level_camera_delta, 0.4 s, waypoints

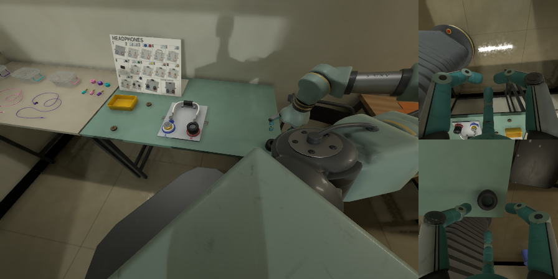R 304 469 353, 0 100 0, 79 1 -61, 69, tips 0 -43 147, 37 21 146, -37 21 147. L -470 382 -95, 0 100 0, -96 0 -28, 22, tips 0 19 133, 17 -10 132, -17 -9 133. Base. Head -41 55. Camera 581, 0 82 57, 100 0 0

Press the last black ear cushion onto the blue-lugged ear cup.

R500512501499500499501t500500500i500500500m500500500 L500500500500500500501t500499500i500500500m500500500 B500500500 E501500
